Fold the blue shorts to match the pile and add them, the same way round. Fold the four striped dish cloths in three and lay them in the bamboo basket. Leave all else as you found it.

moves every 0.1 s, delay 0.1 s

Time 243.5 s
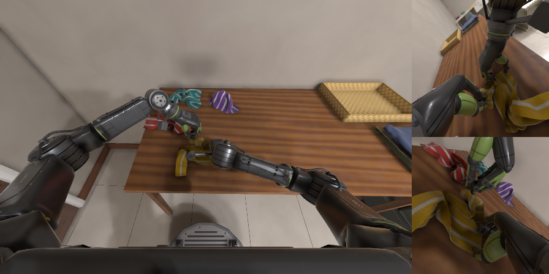C552 R512643334499600504497496600038t515521624i521574626m504574626r487573622l472575609e587606284 L489627350499600499401499487000t516461625i521447626m508449625r487453622l472451610e412582297 E500552

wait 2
R501502499499500500500t500499501
R501502500496500499500
R501503500496500499500
hold
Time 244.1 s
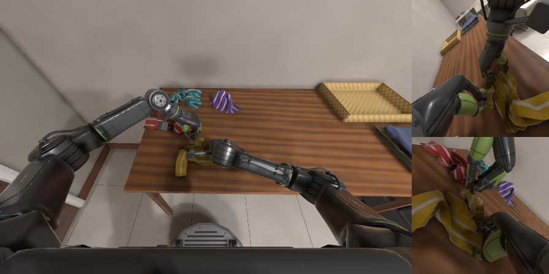C552 R512643334500600501497499600037t515521625i521573626m504573625r487573622l472575609e586606285 L489627350499600499401499487000t516461625i521447626m508449625r487453622l472451610e412582297 E500552

R501502498i500501500
R501503498499500500500
Rt501500500
hold
hold
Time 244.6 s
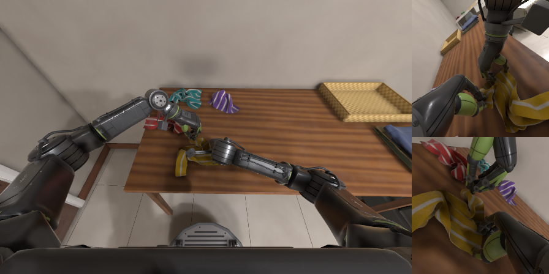C552 R512643334500600500497500600038t515520625i521573625m504573625r487573622l472575609e586606285 L489627350499600499401499487000t516461625i521447626m508449625r487453622l472451610e412582297 E500552

Rt500507500i500495500m500495500r500494500l500495500
hold
Rt500506499i500495500m500495500r500494500l500495500
Rt500507499i500495500m500495500r500494500l500495500
Ri500495500m500495500r500494500l500495500
